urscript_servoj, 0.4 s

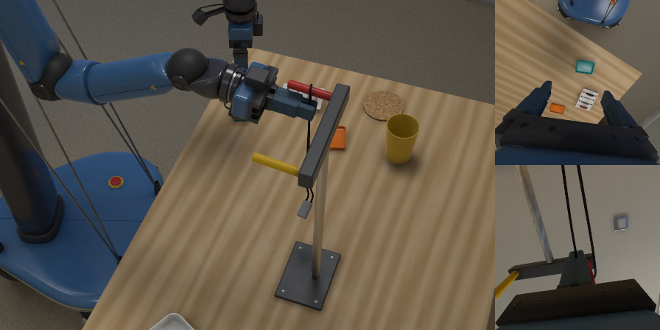R joints 18 7 109 -1 -33 1, 656 -402 420, 94 -31 -11, 31 95 0, 3. L joints -31 26 78 0 -105 31, 518 -46 202, 0 0 -100, 0 100 0, 94. Torso joints 806. Base. Camera 626 -1300 1382, -6 63 -78, 100 5 -3
servoj([0.3106, 0.1296, 1.9068, -0.0148, -0.5740, 0.0106]) # right
rq_move(247) # right
servoj([-0.5383, 0.4598, 1.3660, 0.0004, -1.8262, 0.5409]) # left
rq_move(0) # left
set_torso([0.806])
set_base([0.000, 0.000, 0.0000])

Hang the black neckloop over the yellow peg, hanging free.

servoj([0.3328, 0.1339, 1.9198, 0.0212, -0.5891, -0.1254]) # right
rq_move(255) # right
